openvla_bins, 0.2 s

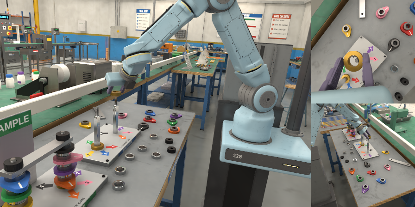R -136 -53 921, -40 57 72, 83 -10 54, 43. Camera 404, 6 -96 -27

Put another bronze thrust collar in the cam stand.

128 144 131 128 128 128 112
